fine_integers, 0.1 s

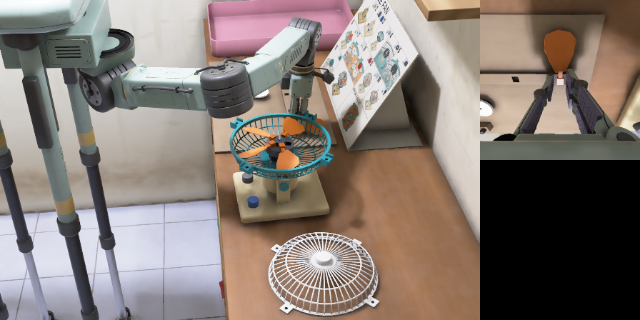R 662 109 45, -7 -1 -100, 8 -100 0, 22. Base. Camera 578 -1473 1084, -3 81 -59, 100 2 -3
66157,10857,4485,31343,1316,-1053,2156,0,0,0

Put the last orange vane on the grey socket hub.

66154,10849,4498,31342,1314,-1058,17,-1,-2,0
